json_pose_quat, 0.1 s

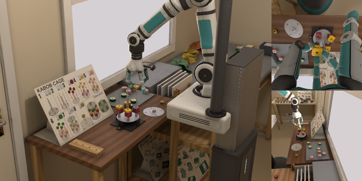R 440 42 1074, 1 0 -100, 80 60 1, 31, tips 0 -23 147, 105 -33 137, 14 19 147, -14 19 147, -108 -35 133. Base. Camera -640 1687 1918, 50 -76 -41, -84 -55 0
{"arm": {"position": [0.440, 0.042, 1.074], "rotation": [0.006, 0.446, 0.895, 0.000], "gripper": 0.031, "thumb": [0.000, -0.023, 0.147], "index": [0.105, -0.033, 0.137], "middle": [0.014, 0.019, 0.147], "ring": [-0.014, 0.019, 0.147], "little": [-0.108, -0.035, 0.133]}, "base": [0.000, 0.000, 0.000]}

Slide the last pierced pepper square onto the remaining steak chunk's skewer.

{"arm": {"position": [0.432, 0.051, 1.077], "rotation": [0.000, 0.441, 0.898, -0.002], "gripper": 0.016, "thumb": [0.000, -0.020, 0.145], "index": [0.108, -0.034, 0.134], "middle": [0.012, 0.016, 0.145], "ring": [-0.012, 0.017, 0.146], "little": [-0.109, -0.035, 0.133]}}
